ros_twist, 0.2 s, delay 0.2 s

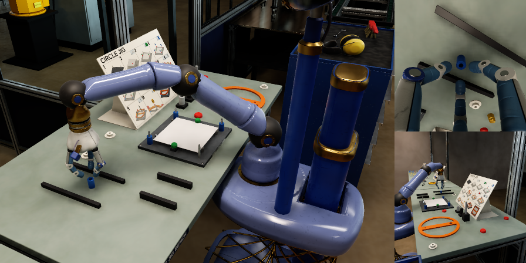R 479 404 67, 0 0 -100, 100 -3 0, 32, tips 0 -24 147, 21 12 146, -20 12 147. Base. Camera -185 1050 747, 36 -77 -53, -90 -43 0

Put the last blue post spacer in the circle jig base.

twist: {linear: {x: 0.004, y: 0.000, z: -0.099}, angular: {x: 0.00, y: 0.00, z: 0.00}}
gripper: {position: 0.032}
thumb: {thumb_x: 0.000, thumb_y: 0.000, thumb_z: 0.000}
index: {index_x: 0.000, index_y: 0.000, index_z: 0.000}
middle: {middle_x: 0.000, middle_y: 0.000, middle_z: 0.000}
cmd_vel: {linear: {x: 0.000, y: 0.000}, angular: {z: 0.00}}
